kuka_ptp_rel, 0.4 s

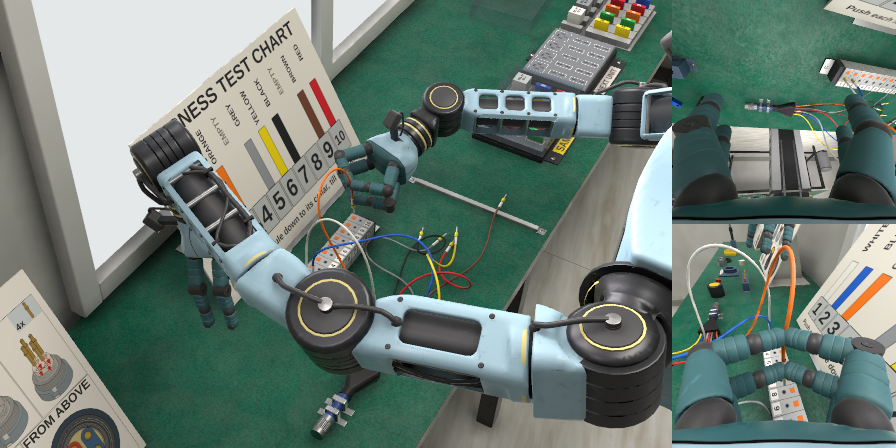R joints 32 39 -41 84 121 -51 7, 544 -71 131, 23 94 -24, 97 -23 5, 0, tips 19 -5 108, 19 6 109, -19 5 109, -19 -5 108. L joints 79 20 -65 45 82 -111 127, 560 182 172, -31 -14 -94, 21 -97 8, 112, tips 19 66 131, 19 -66 131, -19 -66 131, -19 66 131. Torso joints 652. Base. Camera 16 854 1121, 36 -61 -70, -85 -52 1

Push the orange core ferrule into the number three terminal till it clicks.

R: PTP_REL {A1 -2.87, A2 -11.71, A3 0.80, A4 -8.31, A5 4.92, A6 1.81, A7 -11.01}
R: SET_thumb({thumb_x 0.0, thumb_y 1.2, thumb_z -1.2})
R: SET_index({index_x 0.0, index_y -2.1, index_z -3.0})
R: SET_middle({middle_x 0.0, middle_y -0.9, middle_z -1.8})
R: SET_ring({ring_x 0.0, ring_y 1.2, ring_z -3.1})
L: PTP_REL {A1 0.00, A2 -0.04, A3 -0.01, A4 -0.06, A5 -0.01, A6 0.01, A7 -0.02}
